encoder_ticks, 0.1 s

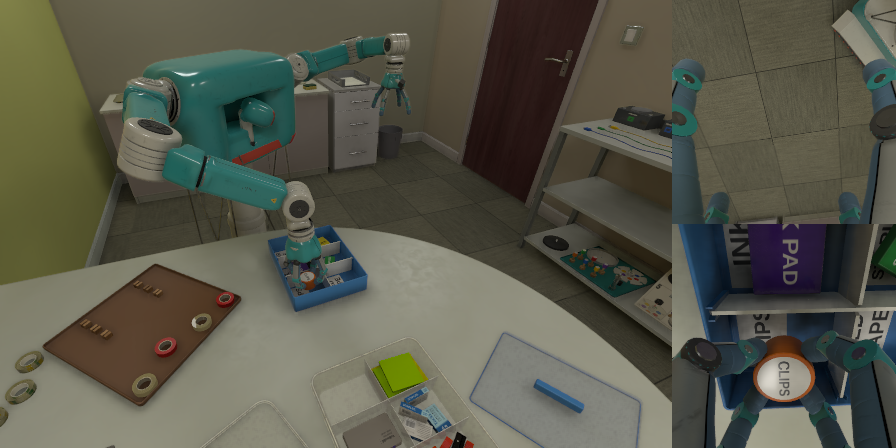R joints 81 52 -96 84 91 -61 36, 527 -266 60, 7 1 -100, 97 21 7, 35, tips 0 -25 123, 25 0 123, 0 24 123, -24 0 123. L joints 36 94 -20 113 101 -100 123, 364 455 275, 0 0 -100, 0 -100 0, 126, tips 0 73 123, 73 0 123, 0 -73 123, -73 0 123. Torso joints 424. Base. Camera 937 -741 645, -47 68 -56, 82 57 0
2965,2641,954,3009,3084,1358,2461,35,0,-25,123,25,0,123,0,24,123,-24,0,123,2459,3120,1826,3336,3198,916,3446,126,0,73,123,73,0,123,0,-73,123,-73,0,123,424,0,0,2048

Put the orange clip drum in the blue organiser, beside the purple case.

2950,2627,944,2995,3073,1380,2461,21,0,-16,120,12,-1,119,0,11,118,-11,-1,118,2459,3120,1826,3336,3198,916,3445,126,0,73,123,73,0,123,0,-73,123,-73,0,123,424,0,0,2048
